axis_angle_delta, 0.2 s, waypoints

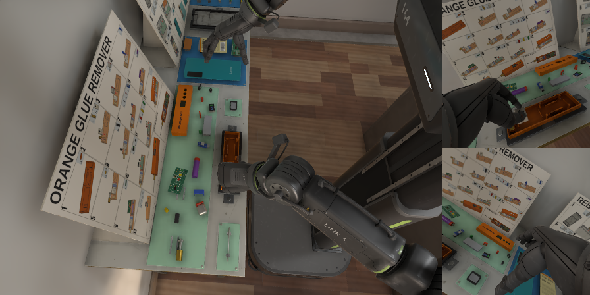R 376 -227 144, 0 21 -98, 100 0 0, 81, tips 13 -10 103, 18 89 104, 3 90 105, -11 90 102, -24 88 86. L 348 38 59, 3 -41 -91, -100 -6 0, 2, tips 13 -29 104, 14 -49 105, 5 -38 53, -9 -36 47, -19 -35 43. Base. Camera 369 298 687, 1 -45 -89, -100 -6 2

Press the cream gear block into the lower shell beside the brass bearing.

right position: 0.0 0.0 0.0; rotation: -0.99 -0.11 0.08 0.1; thumb: 0.0 0.0 0.0; index: 0.0 0.0 0.0; middle: 0.0 0.0 0.0; ring: 0.0 0.0 0.0; little: 0.0 0.0 0.0
left position: 0.0 0.0 -0.1; gripper: 0.0; thumb: 0.1 -0.8 -0.2; index: 0.1 0.8 -0.3; middle: 0.0 0.0 0.0; ring: 0.0 0.0 0.0; little: 0.0 0.0 0.0
base: 0.0 0.0 0.0
